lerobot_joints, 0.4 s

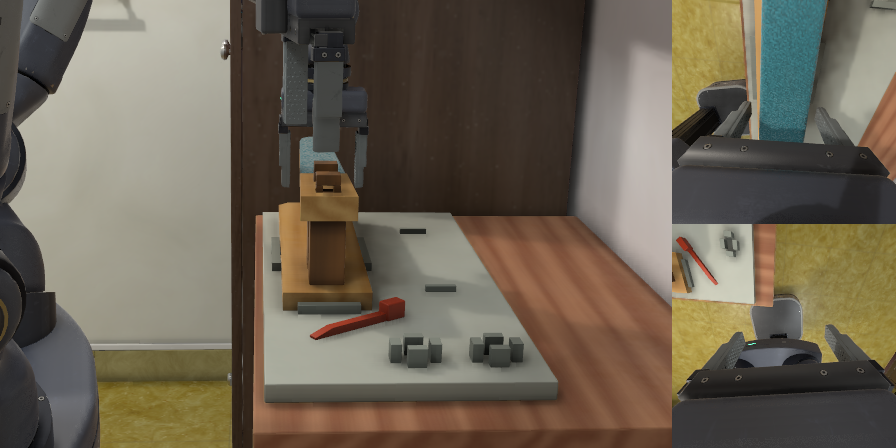R joints -26 11 10 93 -18 89 39, 365 -93 312, 0 0 -100, 0 -100 0, 110. L joints 2 27 -19 83 -11 65 65, 491 382 145, 0 0 -100, 98 -18 0, 87. Torso joints 511. Camera 170 -962 483, 24 93 -28, 97 -24 2
{"right_j1.pos": -25.8, "right_j2.pos": 11.3, "right_j3.pos": 10.3, "right_j4.pos": 92.6, "right_j5.pos": -18.1, "right_j6.pos": 88.7, "right_j7.pos": 38.6, "right_grip.pos": 100, "left_j1.pos": 2.5, "left_j2.pos": 27.5, "left_j3.pos": -18.9, "left_j4.pos": 82.8, "left_j5.pos": -11.3, "left_j6.pos": 64.8, "left_j7.pos": 64.9, "left_grip.pos": 79, "t1.pos": 511.5}

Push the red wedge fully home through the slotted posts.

{"right_j1.pos": -25.8, "right_j2.pos": 11.3, "right_j3.pos": 10.3, "right_j4.pos": 92.6, "right_j5.pos": -18.1, "right_j6.pos": 88.7, "right_j7.pos": 38.6, "right_grip.pos": 100, "left_j1.pos": 2.0, "left_j2.pos": 26.9, "left_j3.pos": -19.1, "left_j4.pos": 82.3, "left_j5.pos": -11.6, "left_j6.pos": 65.8, "left_j7.pos": 65.1, "left_grip.pos": 79, "t1.pos": 511.6}
